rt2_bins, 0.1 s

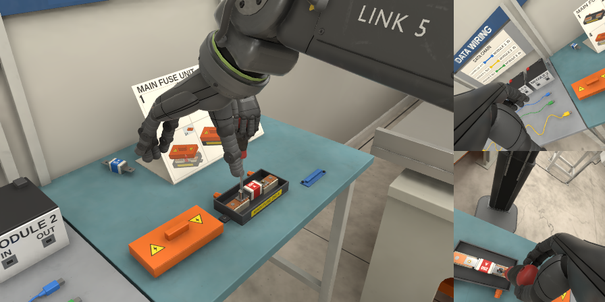R 534 -33 241, 31 -22 -93, -76 53 -38, 28, tips 12 19 104, 18 59 105, 4 60 105, -10 54 103, -23 56 92. L 399 377 425, 0 0 -100, -100 0 0, 81, tips 13 10 103, 18 -89 104, 3 -90 105, -11 -90 102, -24 -88 86. Base. Camera 201 678 648, 40 -76 -51, -89 -46 -1

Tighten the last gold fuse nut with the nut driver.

0 128 128 128 127 127 87 217 128 129 127 129 127 128 128 127 128 128 128 128 128 128 128 128 128 128 128 128 128 0 128 128 128 128 128 128 128 128 128 128 128 128 128 128 128 128 128 128
